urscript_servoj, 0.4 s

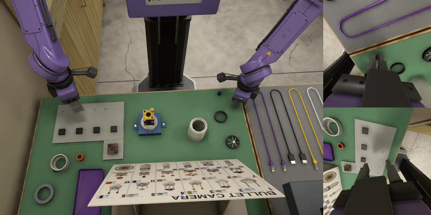R joints 156 25 -5 116 -20 -47 91, 440 -346 122, 0 0 -100, -93 -36 0, 50. L joints 131 28 19 118 -57 -42 126, 423 223 18, 0 0 -100, 86 -50 0, 11. Torso joints 766. Base. Camera 833 -86 796, -46 3 -89, 6 100 0
servoj([2.7209, 0.4346, -0.0891, 2.0253, -0.3509, -0.8204, 1.5966]) # right
rq_move(119) # right
servoj([2.2898, 0.4922, 0.3358, 2.0678, -0.9967, -0.7297, 2.1980]) # left
rq_move(226) # left
set_torso([0.766])
set_base([0.000, 0.000, 0.0000])

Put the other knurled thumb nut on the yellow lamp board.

servoj([2.7227, 0.4360, -0.0900, 2.0248, -0.3501, -0.8227, 1.5957]) # right
servoj([2.3476, 0.5019, 0.3806, 2.0810, -0.9176, -0.8119, 2.2038]) # left
rq_move(231) # left
set_base([0.000, 0.000, -0.0004])
